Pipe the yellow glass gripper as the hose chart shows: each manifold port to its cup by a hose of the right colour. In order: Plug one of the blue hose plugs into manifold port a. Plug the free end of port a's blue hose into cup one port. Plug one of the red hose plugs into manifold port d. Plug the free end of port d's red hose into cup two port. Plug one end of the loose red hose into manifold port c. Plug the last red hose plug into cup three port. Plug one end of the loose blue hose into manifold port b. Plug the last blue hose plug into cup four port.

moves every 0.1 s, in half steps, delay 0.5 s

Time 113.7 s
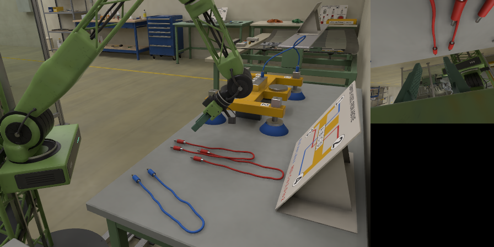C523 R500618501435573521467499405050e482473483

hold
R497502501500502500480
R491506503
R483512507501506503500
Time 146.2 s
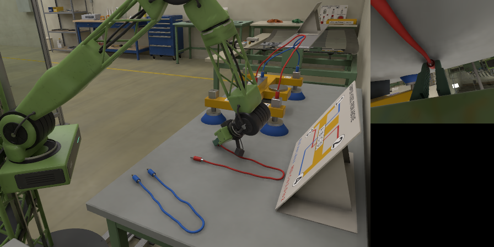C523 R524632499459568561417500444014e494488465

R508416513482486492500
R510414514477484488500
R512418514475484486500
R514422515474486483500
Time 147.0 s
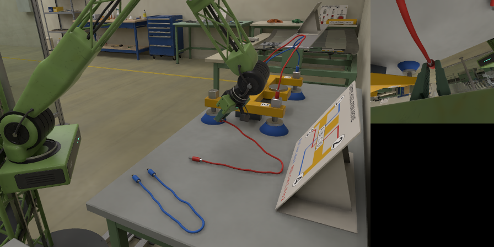C523 R526607502460580544424498435014e478470474

R517444514484492484500
R512464508489496490500
R506476506494498494500
R503490503497498495500
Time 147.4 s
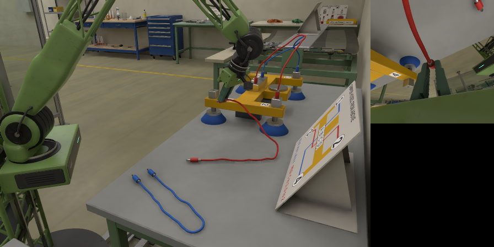C523 R530590506469592524430495429014e464457483

hold
R500500500
hold
hold
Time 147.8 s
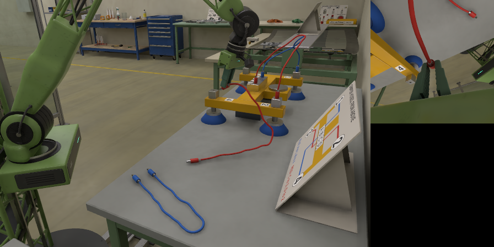C523 R533579509478597512433494426014e453450489

B499499507
B495494522
B491489539
B487486552
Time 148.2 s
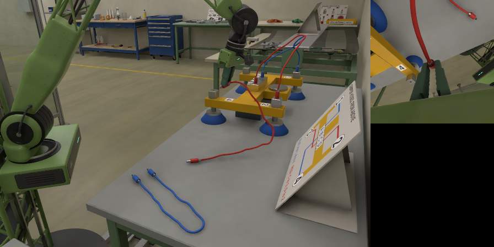C523 R533579509479597512434495425014e453450489

B485485557
B486487554
B488490543
B493495526
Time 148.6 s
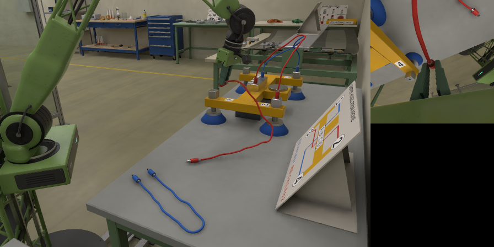C523 R530579515479597511437495422014e452450491

hold
hold
hold
hold
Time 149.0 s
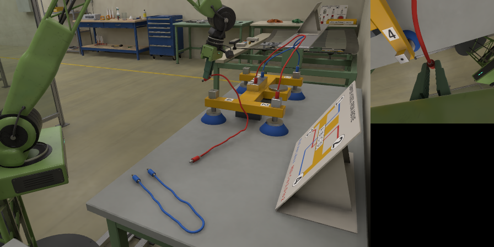C523 R516579538477597507451495413014e443450501

hold
hold
R506500506497498497500
R518502514494496494500
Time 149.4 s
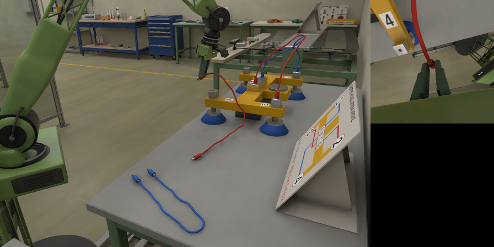C523 R513579542477597507453495412014e440450504

R533506528489494488500
R548508539485492482500
R560506553483492475500
R570504563482490471500
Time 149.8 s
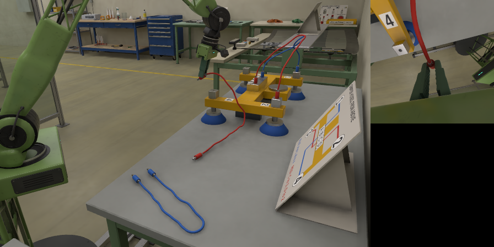C523 R514579542478597506454495411014e440450504

R576502569481488468500
R579498574483490467500
R580494577486490466500
R582492577488490465500
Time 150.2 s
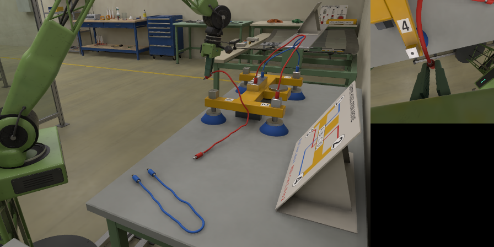C523 R524580551490599495458491410014e443454513

R584492578491490463500
R588490573492492461500
R594490560493492462500
R602496548495494465500
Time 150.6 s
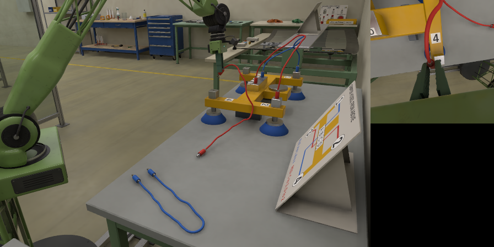C523 R541579567514597482462489408014e446461526

R607504533495496465500
R608516525497496465500
R589530517499496472500
R566542509500498481500
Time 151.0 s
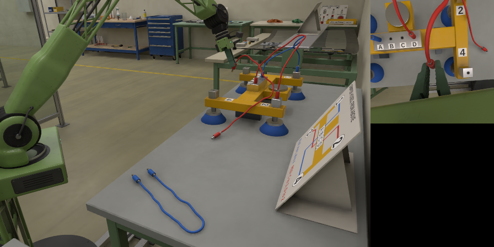C523 R561578583540589478466492406014e450470538

R539538504500498487500
R517530499
R505512497
hold
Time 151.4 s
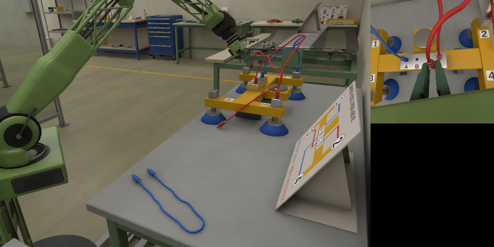C523 R581580588558578477467497406014e457479543

hold
hold
R500502500
hold
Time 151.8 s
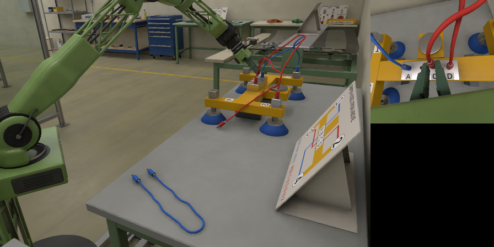C523 R588587589564574478468499405014e463486546

R501500498
R501500498
hold
hold
hold
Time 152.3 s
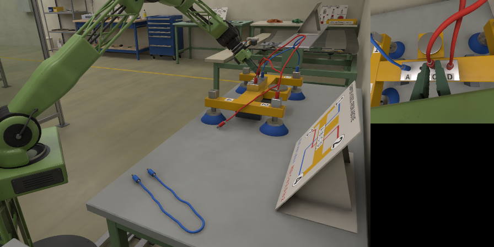C523 R588588589564574478468499405014e463487546

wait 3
R500508500
R500518500501502498500
R500520500
R500514500
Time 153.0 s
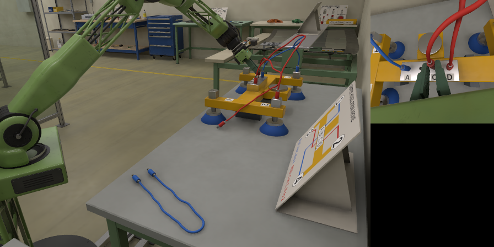C523 R588588589564574478468499405014e463487546

R500512500
R500514500
R500514500
R501518498
R501524498
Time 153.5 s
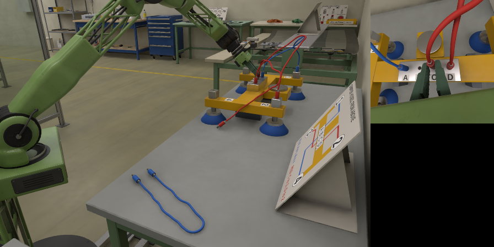C523 R588591589564573477467500406014e464488547

R501526498
R501528498
R501530498
R501524498
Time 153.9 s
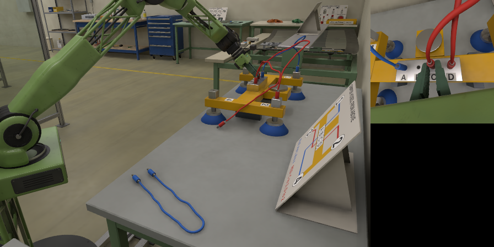C523 R588593589565573477467500406014e465489547

R501522498499500504500
R501516498
R501508498
R501504498
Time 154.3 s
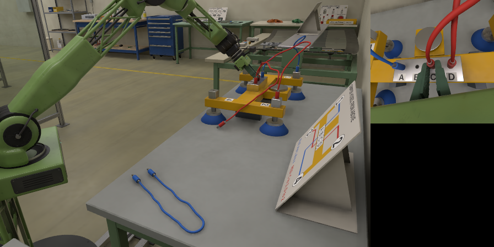C523 R588596589566572477467500406014e465490548

R501500498
R501498498
hold
hold
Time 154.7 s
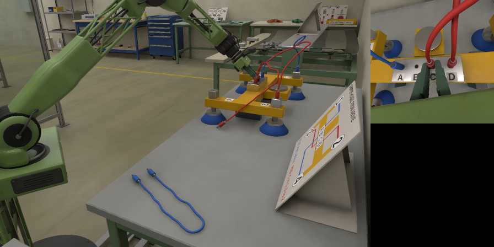C523 R588596589566572477467500406014e465490548

R501498498500500500514
hold
hold
hold
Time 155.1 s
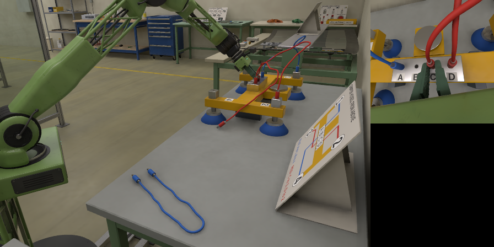C523 R588596589565573477467500406014e465490548

hold
hold
R493494502
R484484503
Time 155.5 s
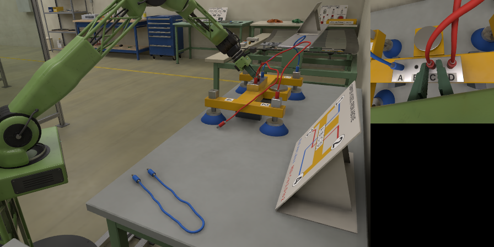C523 R588596589564573477467500406028e465490547

R470466509
R460456514
R457456509499500502500
R461464498498498508500
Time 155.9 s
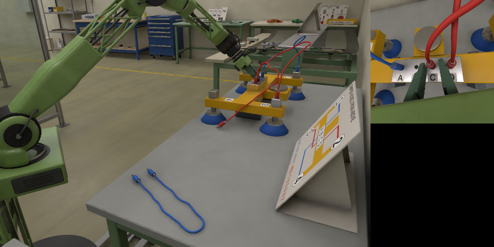C523 R588596589564573477467500406028e465490547

R463472479497494516500
R464480461497490522536
R465488446500486527500
R467492441500482532500
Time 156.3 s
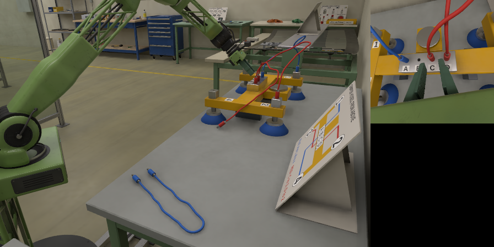C523 R580587591564573477467499406028e458482547

R465496434502482532500
R465502432505482531500
R463506427507480530500
R463506421512478529500
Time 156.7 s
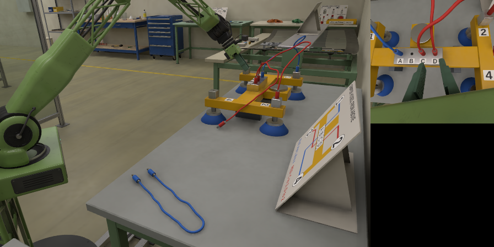C523 R572582584554582480475493403043e454474539

R460508415514478528500
R458508415517480525500
R457512414520480521500
R455514414521478519500
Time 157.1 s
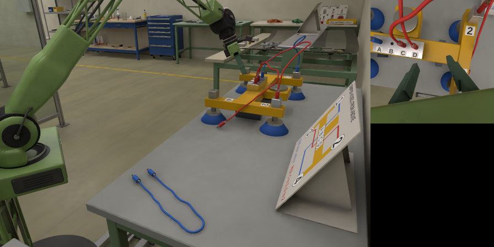C523 R564582569537592490492492401064e453466526

R453520419524478516500
R453524426525480513500
R454530428527482509500
R457540433526484504500
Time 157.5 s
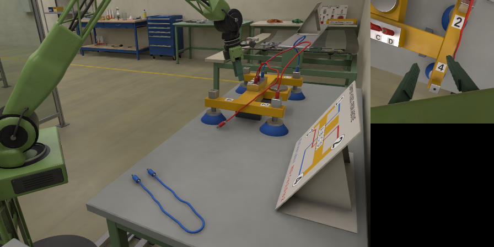C523 R554584550520598506508505400064e452459510

R461550445525488502500
R467560460521490501500
R477568480515494499500
R488566498509496499500
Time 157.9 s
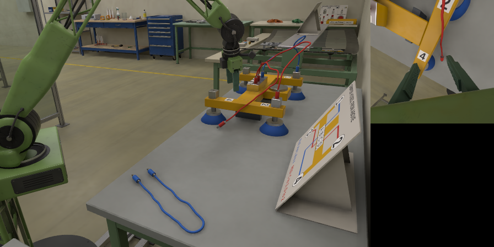C523 R544589533508596527523524406064e451455495

R495548509504498499500
R499530508
R500512506
R499504502
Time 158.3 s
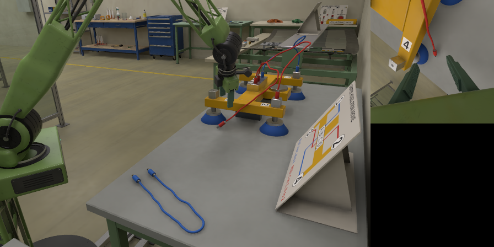C523 R537602524506590542529539413064e457458486

hold
R500500500
hold
hold
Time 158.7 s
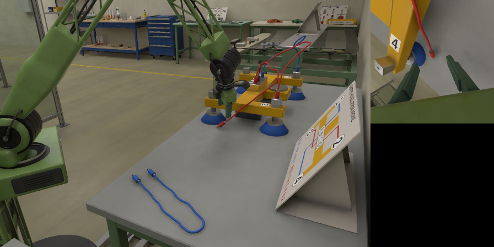C523 R536610526506589544530541414064e462462487

R500498500
hold
hold
hold
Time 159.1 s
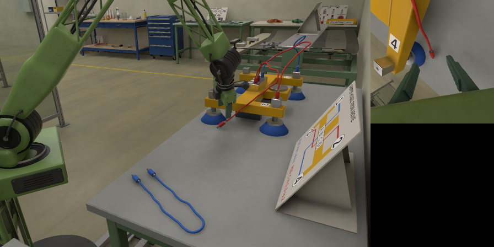C523 R536610526506589544530541414064e462462487

R499504502500500500467
R498510506499500502500
R497522510501500504500
R496532513500500506500
R496544520499498508500
R496550526501498509500
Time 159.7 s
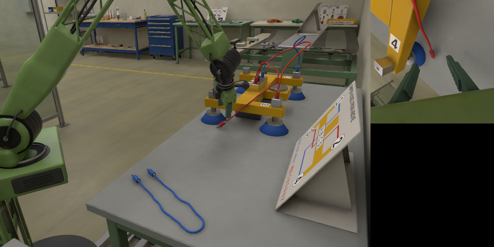C523 R536609526506589544530541414064e462462487

R498554525499500508500
R498552525500500506500
R499544523
R501534517
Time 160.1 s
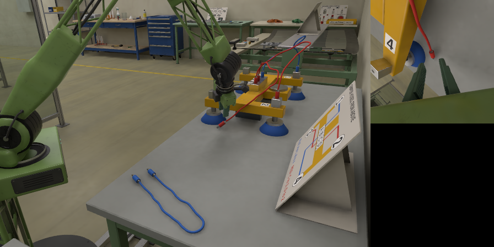C523 R535615529503590544529542414031e466467490

R503522511500500500500
R502514507
hold
hold
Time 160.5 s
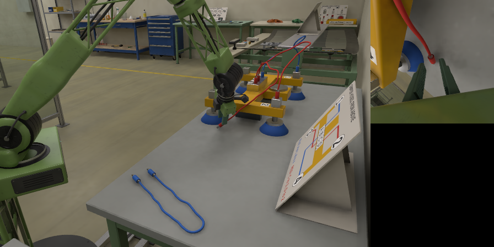C523 R535627534497590544527543414031e474475494

hold
hold
R500500500500500500469
hold
